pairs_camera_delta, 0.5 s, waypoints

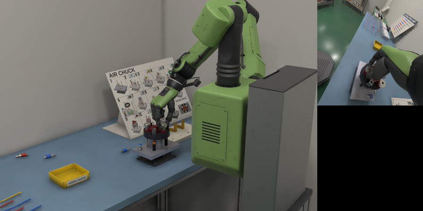R 19 70 1739, 1 95 31, -84 18 -52, 9, tips 11 31 124, 18 64 126, 7 45 69, -10 42 61. Base. Camera 778, 0 -95 -32

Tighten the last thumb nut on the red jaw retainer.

position x=+0 y=+0 z=+0 grip=+8 thumb thumb_x=+2 thumb_y=-6 thumb_z=+0 index index_x=-1 index_y=+5 index_z=+0 middle middle_x=+0 middle_y=+0 middle_z=-1 ring ring_x=+0 ring_y=+0 ring_z=+0 | base forward=+0 left=+0 turn_left=+0.0
